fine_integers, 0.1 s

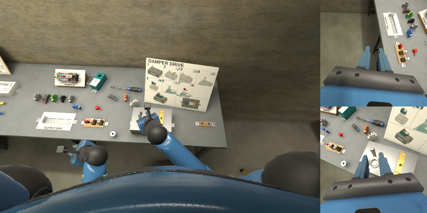R 419 65 203, 67 29 -68, 40 -92 0, 29. L 259 376 205, 26 72 -64, 94 -34 -1, 22. Base. Camera 95 -4 881, 49 -2 -87, -4 -100 0
41941,6465,20331,-26843,-5636,-11685,2874,25943,37609,20488,-20249,-14194,-9416,2157,0,0,0

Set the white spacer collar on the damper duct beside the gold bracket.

43071,7019,20109,-26856,-5614,-11683,55,25980,37653,20459,-20254,-14194,-9409,2157,-2,-9,-2
